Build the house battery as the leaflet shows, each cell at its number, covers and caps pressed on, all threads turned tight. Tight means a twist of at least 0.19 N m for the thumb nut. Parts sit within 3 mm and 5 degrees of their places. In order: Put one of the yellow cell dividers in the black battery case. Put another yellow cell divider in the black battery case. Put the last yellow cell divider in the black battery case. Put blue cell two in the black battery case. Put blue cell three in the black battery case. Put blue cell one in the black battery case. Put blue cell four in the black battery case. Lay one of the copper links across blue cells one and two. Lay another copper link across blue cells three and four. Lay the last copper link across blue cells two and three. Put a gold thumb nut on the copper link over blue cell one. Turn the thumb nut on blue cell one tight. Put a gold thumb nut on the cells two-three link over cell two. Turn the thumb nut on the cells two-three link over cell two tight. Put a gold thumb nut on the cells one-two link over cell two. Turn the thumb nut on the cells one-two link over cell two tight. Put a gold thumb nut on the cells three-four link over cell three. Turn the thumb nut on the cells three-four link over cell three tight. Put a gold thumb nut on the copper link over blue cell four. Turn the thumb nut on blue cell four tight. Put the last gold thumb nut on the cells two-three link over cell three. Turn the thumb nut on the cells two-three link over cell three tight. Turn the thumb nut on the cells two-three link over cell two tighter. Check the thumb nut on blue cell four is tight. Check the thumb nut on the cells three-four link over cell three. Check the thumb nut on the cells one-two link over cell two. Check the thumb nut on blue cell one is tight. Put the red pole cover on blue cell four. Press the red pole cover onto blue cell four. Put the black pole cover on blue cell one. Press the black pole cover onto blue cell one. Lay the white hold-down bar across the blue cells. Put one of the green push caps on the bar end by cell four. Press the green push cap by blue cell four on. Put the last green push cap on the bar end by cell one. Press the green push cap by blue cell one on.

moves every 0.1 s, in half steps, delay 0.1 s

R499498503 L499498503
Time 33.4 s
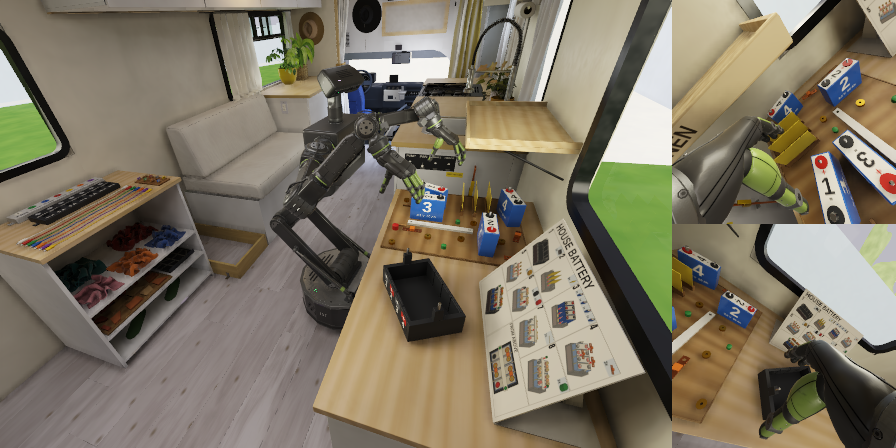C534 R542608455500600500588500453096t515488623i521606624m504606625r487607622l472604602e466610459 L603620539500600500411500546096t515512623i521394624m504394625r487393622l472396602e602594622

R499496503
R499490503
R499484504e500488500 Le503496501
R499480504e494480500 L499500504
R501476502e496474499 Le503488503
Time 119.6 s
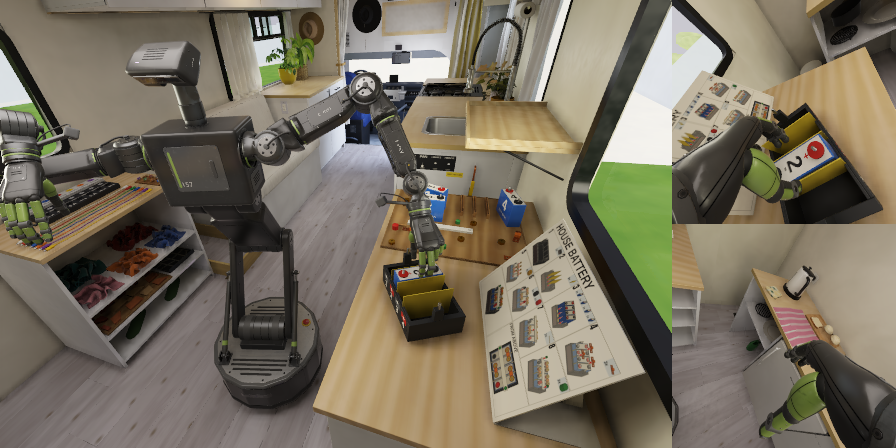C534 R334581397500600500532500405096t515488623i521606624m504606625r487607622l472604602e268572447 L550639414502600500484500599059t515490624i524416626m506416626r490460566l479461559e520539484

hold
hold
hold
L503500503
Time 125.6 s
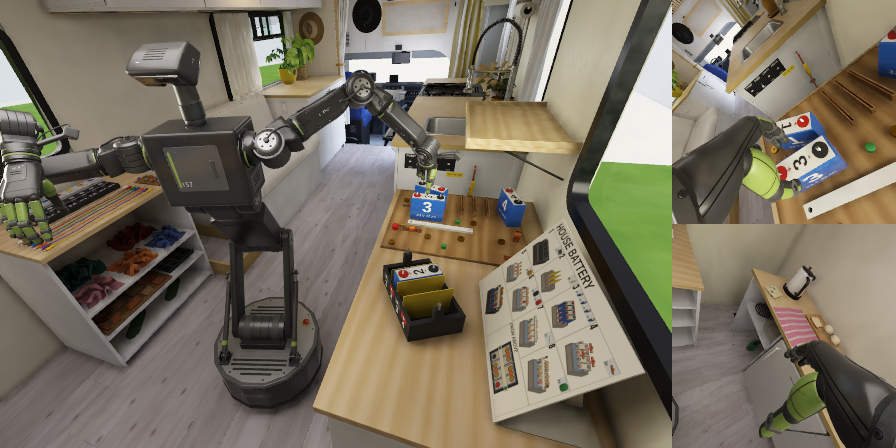C534 R334581397500600500532500405096t515488623i521606624m504606625r487607622l472604602e268572447 L584637520500600501465501406056t515489624i523417625m506418625r490460566l479461559e516543504

hold
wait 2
L503502503
L503504503
L503504501
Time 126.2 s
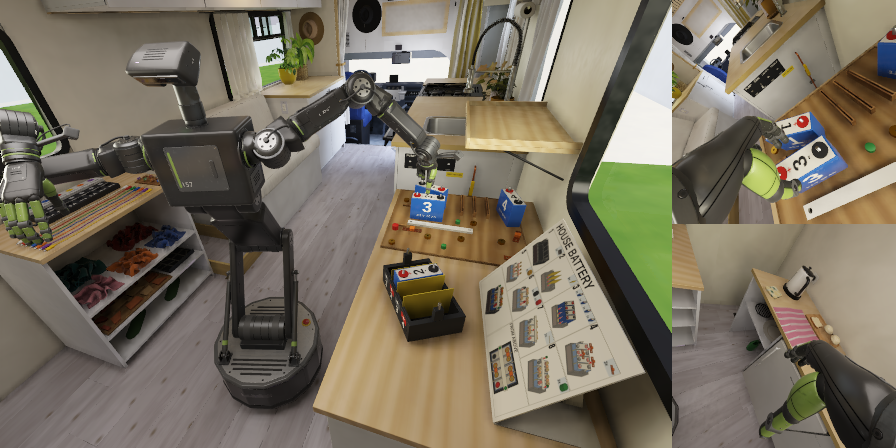C534 R334581397500600500532500405096t515488623i521606624m504606625r487607622l472604602e268572447 L584638521501600501465502406056t515489624i523417625m506418625r490460566l479461559e516543504

hold
hold
L505526502
L508550504
L507552502
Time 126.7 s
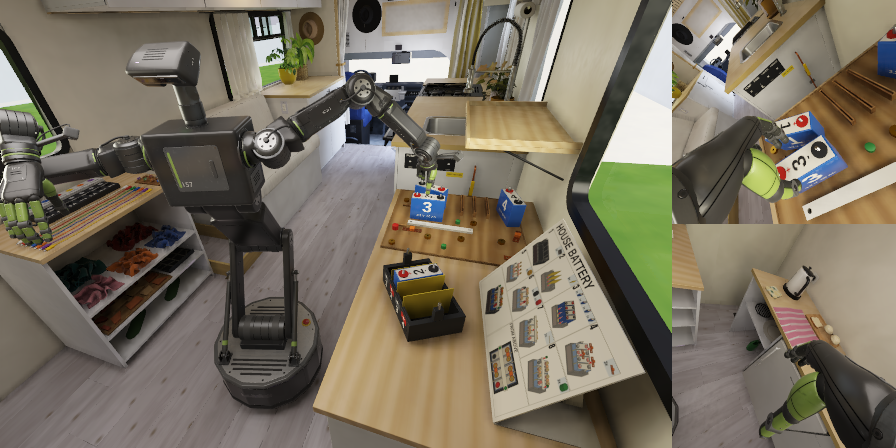C534 R334581397500600500532500405096t515488623i521606624m504606625r487607622l472604602e268572447 L585641520500600501465501406056t515489624i523417625m506418625r490460566l479461559e518546503

L504540501
L503522501
L501512502
L501506504
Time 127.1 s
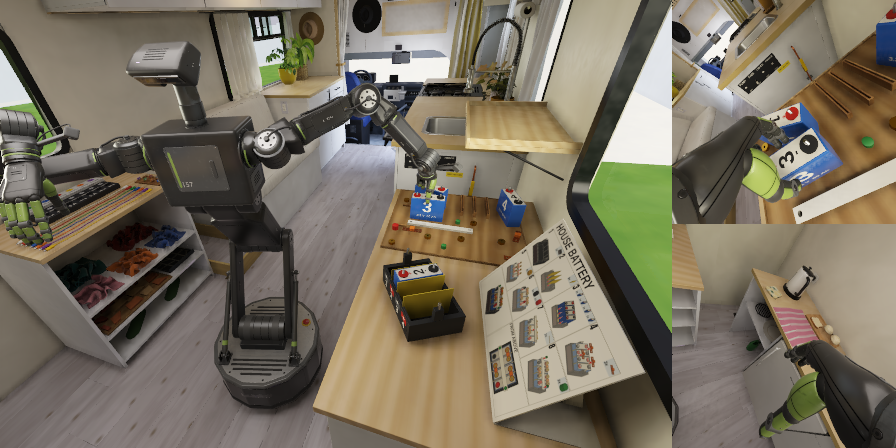C534 R334581397500600500532500405096t515488623i521606624m504606625r487607622l472604602e268572447 L585648520501600501465501406056t515489624i523417625m506418625r490460566l479461559e520550501

hold
hold
hold
hold
Lt500495500i500505500m500505500
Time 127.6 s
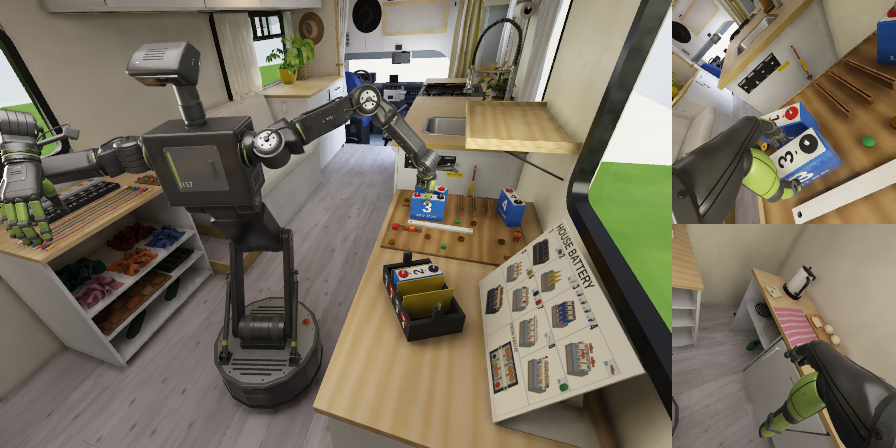C534 R334581397500600500532500405096t515488623i521606624m504606625r487607622l472604602e268572447 L585649520501600501465502406056t515489624i523417625m506418625r490460566l479461559e520550501

hold
Lt500495500i500505501m500505500
Lt500496500i500504501m500505500
Lt500496500i500505500m500501500
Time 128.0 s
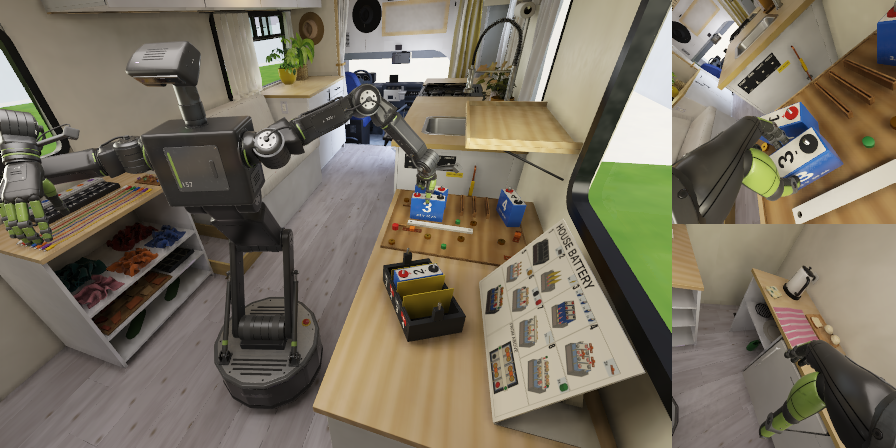C534 R334581397500600500532500405096t515488623i521606624m504606625r487607622l472604602e268572447 L585649521501600501465502406046t515484624i524423626m506423626r490460566l479461559e520550501

Lt500501500i500501500
Lt501487498i500507499m500507498r500500499l500500499
Lt502472493i499514497m499515496r500500497l500500497
Lt503462488i498520495m499519494l501500497
Lt503464488r500500497
Lt504463487i498521495m499520493r500500497l501499498
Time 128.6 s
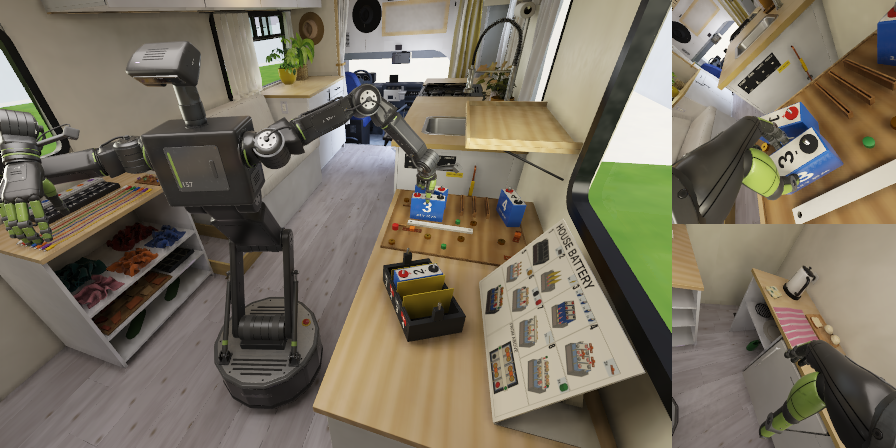C534 R334581397500600500532500405096t515488623i521606624m504606625r487607622l472604602e268572447 L585649521501600501465502406042t515481624i524424625m506424625r490460563l479461557e520550501

Ll500500498
Lr500500497l500500498
L503500501r500500497l500500498
L503490501e495492508
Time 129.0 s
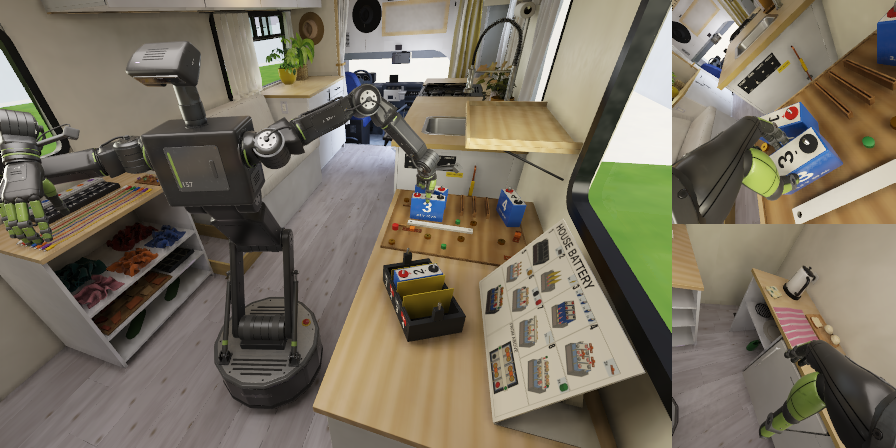C534 R334581397500600500532500405096t515488623i521606624m504606625r487607622l472604602e268572447 L585649521501600501465502406042t515481624i523424625m506424625r490460560l479461554e520550501

L502478499r500499498l500499498
L501468496500492500500
L497462491502484499500
L492458479499476498500t503463487r499499499l500499499
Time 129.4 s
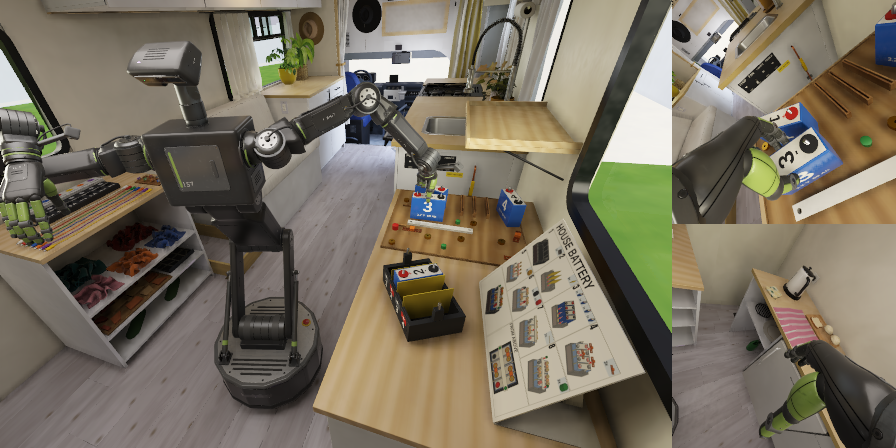C534 R334581397500600500532500405096t515488623i521606624m504606625r487607622l472604602e268572447 L585645519500600501469501405042t516481624i523424625m506424625r490459558l479460552e519548501

L492464471499472498500
L492472467500468500500
L491480463499466503500r500499499
L491480463498464501500
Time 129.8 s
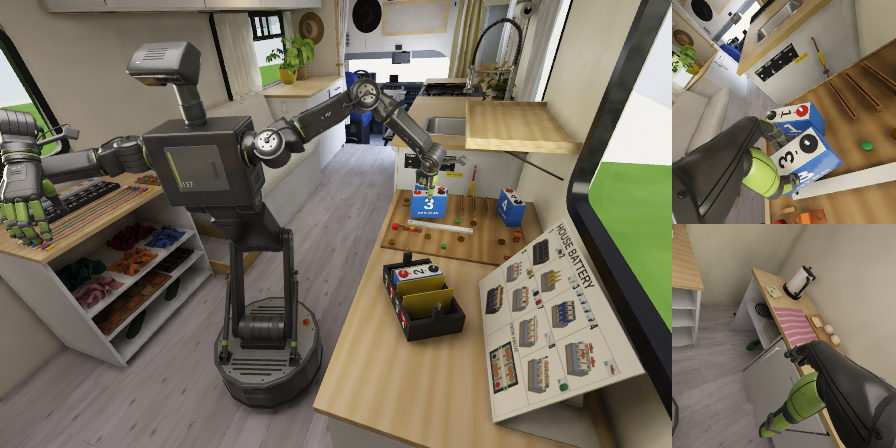C534 R334581397500600500532500405096t515488623i521606624m504606625r487607622l472604602e268572447 L583640512501600501490501400042t515481624i523424625m506424625r490459557l478459551e520546497

L491478463500464500500
L489478464500464500500
L489478464500466500500e510512486
L491478463500466500500
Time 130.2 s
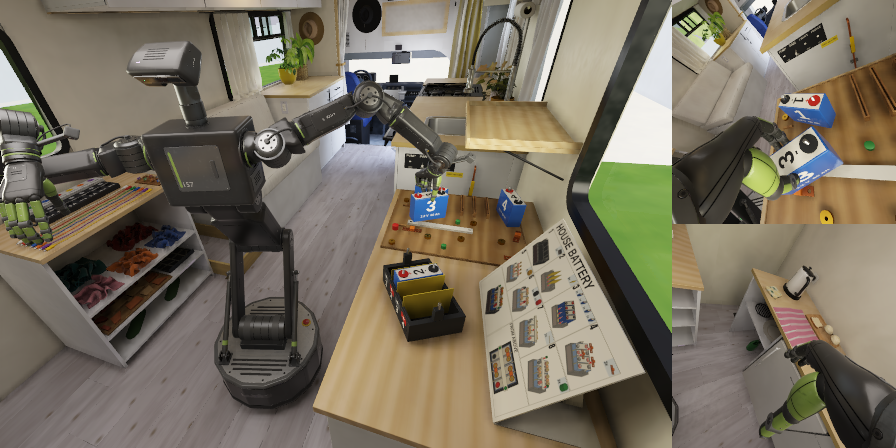C534 R334581397500600500532500405096t515488623i521606624m504606625r487607622l472604602e268572447 L581637504501600501514501401042t515481624i523424625m506424625r490458556l478459551e521547494

L491478463498464501500
L488478462498464501500
L488480462500466500500
L488480462500466500500t502463487r500499499
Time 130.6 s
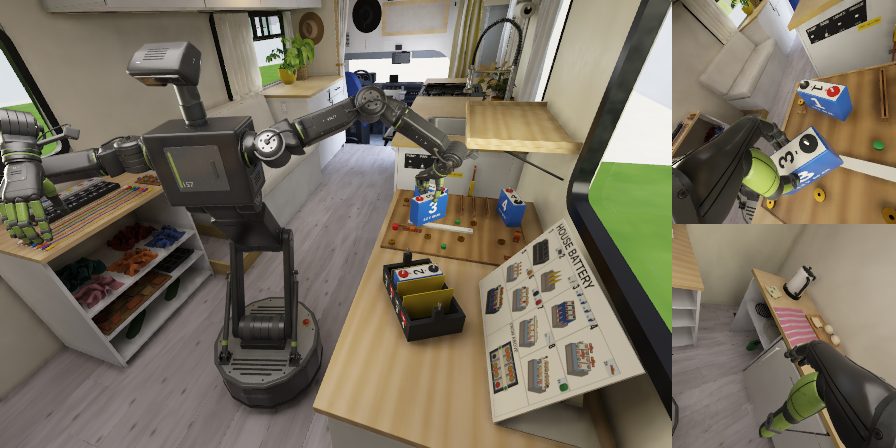C534 R334581397500600500532500405096t515488623i521606624m504606625r487607622l472604602e268572447 L578634494501600501543500410042t515481624i523424625m506424625r490458556l478459551e523551489

L489478464498464501500
L491478463498464501500
L491478463500466500500
L488480462501466502500
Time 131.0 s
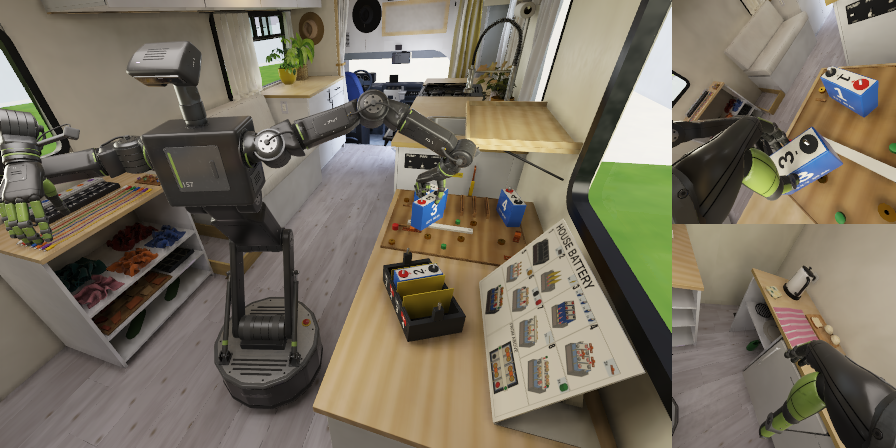C534 R334581397500600500532500405096t515488623i521606624m504606625r487607622l472604602e268572447 L575631487501600501563500423042t515481624i523424625m506424625r490457556l478459551e525553486

L489478464498464501500
L489478464498464501500
L489478464500464500500
L488478462500464500500
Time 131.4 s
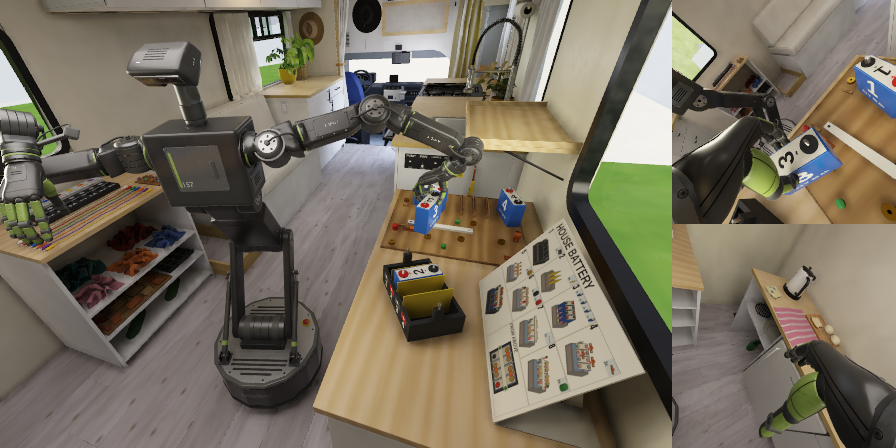C534 R334581397500600500532500405096t515488623i521606624m504606625r487607622l472604602e268572447 L573628478501600500582500442042t515481624i523424625m506424625r490457556l478459551e526556483

L489478464498466501500
L489478464498466501500
L488478462498464501500
L490478461500464500500
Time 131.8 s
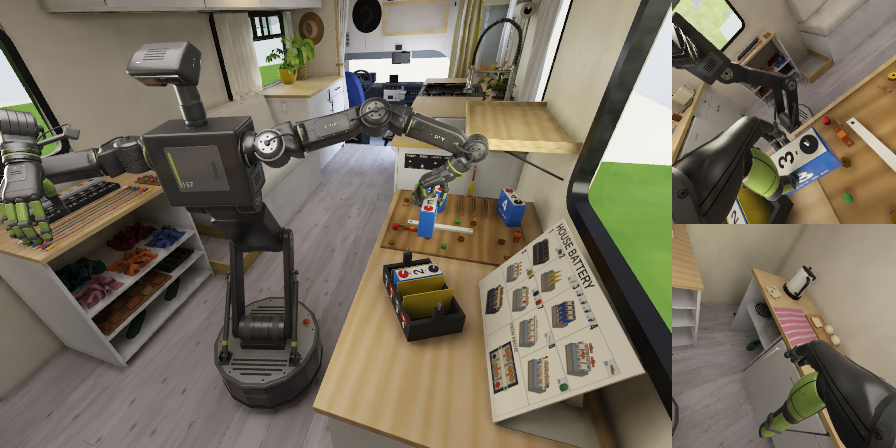C534 R334581397500600500532500405096t515488623i521606624m504606625r487607622l472604602e268572447 L570625469501600501594499466042t515481624i523424625m506424625r490457556l478459551e526557481

L490478461500464500500
L488478462498466501500e502502506
L489478464498466501500
L489478464498464501500
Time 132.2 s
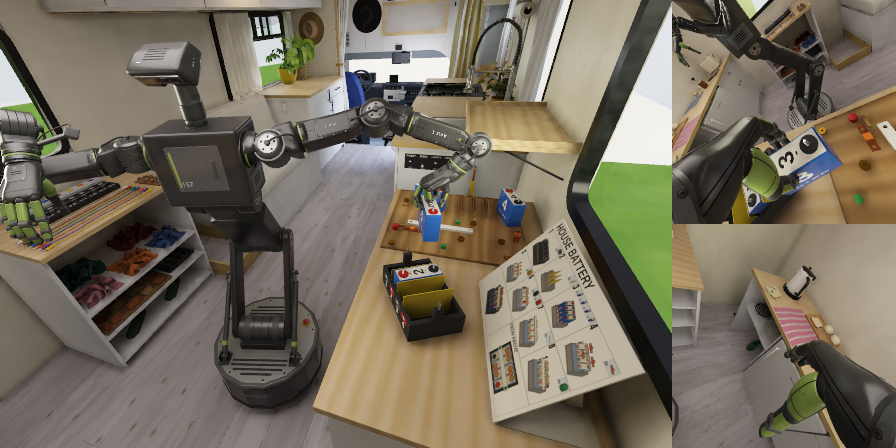C534 R334581397500600500532500405096t515488623i521606624m504606625r487607622l472604602e268572447 L568622460501600501600499493042t515481624i523424625m506424625r490457556l478459551e526557481

L489478464498464501500
L488478462498464501500
L488476462500464500500
L488476462500464500500
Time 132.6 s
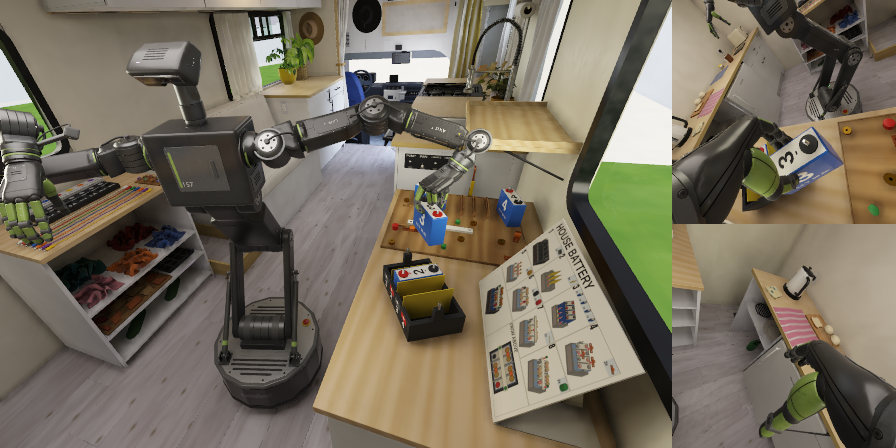C534 R334581397500600500532500405096t515488623i521606624m504606625r487607622l472604602e268572447 L565618450501600501597499523042t515481624i523424625m506424625r490457556l478459551e525555484

L489478464498466501500
L489478464498466501500
L488478462498464501500
L488476462498464501500
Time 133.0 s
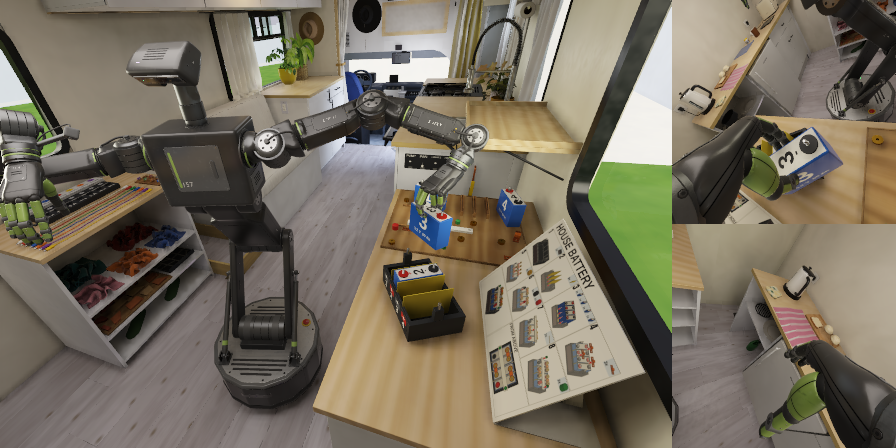C534 R334581397500600500532500405096t515488623i521606624m504606625r487607622l472604602e268572447 L563616442501600501590499545042t515481624i523424625m506424625r490457556l478459551e524552486

L488476462500464500500
L489476464499464498500
L489476464497464499500
L491476463498466501500
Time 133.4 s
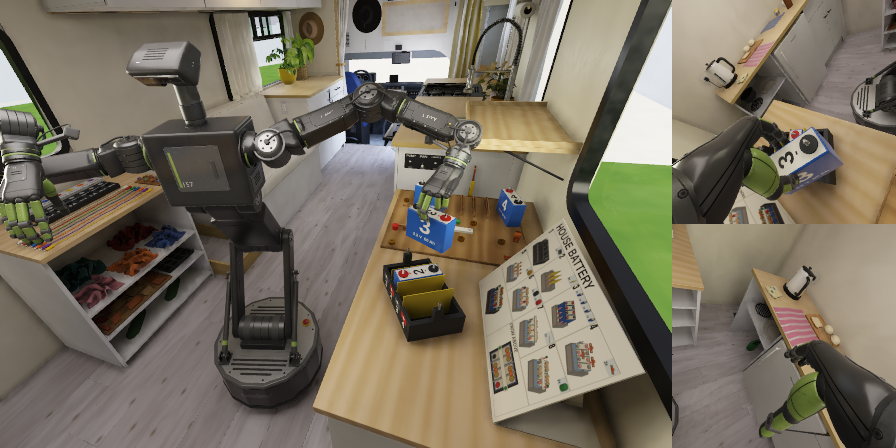C534 R334581397500600500532500405096t515488623i521606624m504606625r487607622l472604602e268572447 L561612433501600501574498567042t515481624i523424625m506424625r490457556l478459551e522547489

L490476461498466501500
L490478461498464501500
L489476464498464501500e490480508
L489476464498464501500
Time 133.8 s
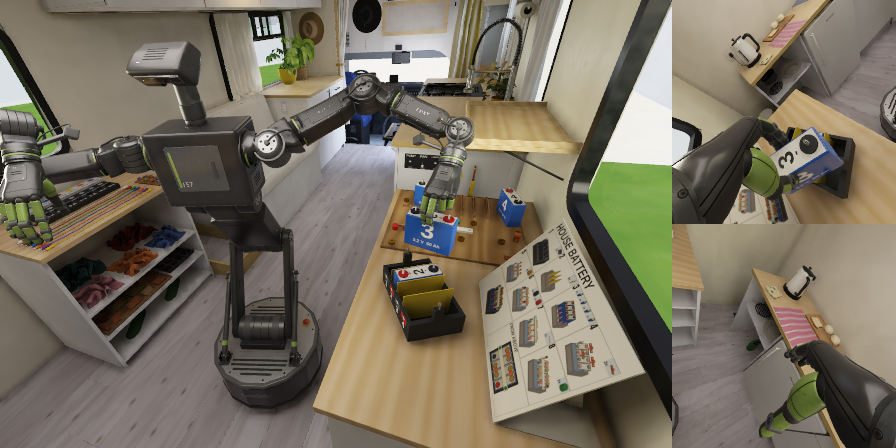C534 R334581397500600500532500405096t515488623i521606624m504606625r487607622l472604602e268572447 L558609423501600501551499586042t515481624i523424625m506424625r490457556l478459551e519542492

L489476464499464498500
L489476464499466498500
L490476461498466501500
L490476461498464501500
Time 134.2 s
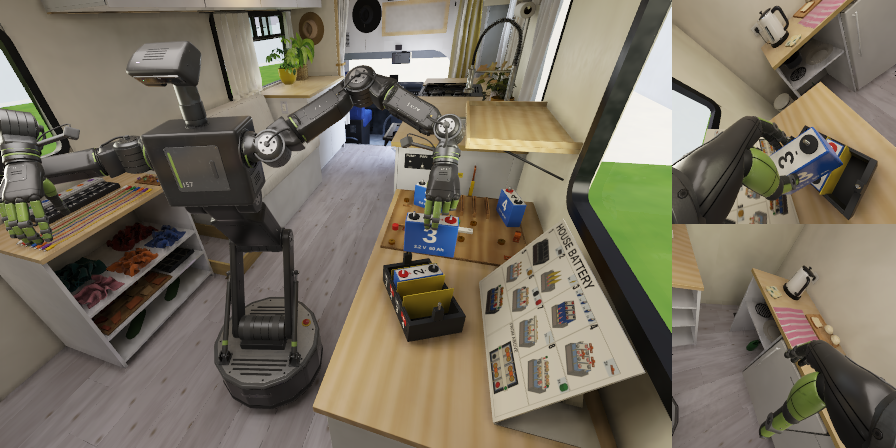C534 R334581397500600500532500405096t515488623i521606624m504606625r487607622l472604602e268572447 L556606416502600501530499596042t515481624i523424625m506424625r490457556l478459551e517537492

L491478463498464501500
L491480463498464501500
L491488465500466500500
L491510469499470498500
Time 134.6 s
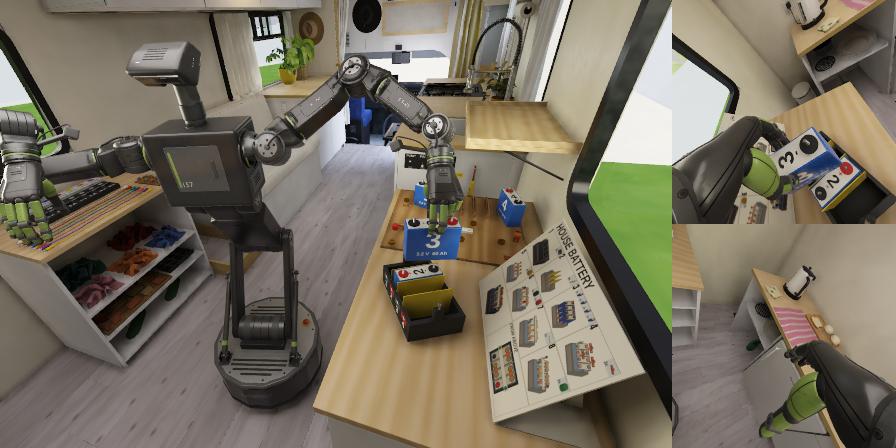C534 R334581397500600500532500405096t515488623i521606624m504606625r487607622l472604602e268572447 L554603406501600500503500600042t515481624i523424625m506424625r490457556l478459551e514529487

L494532479499478498500
L498544490498488501500
L504542499
L503522503
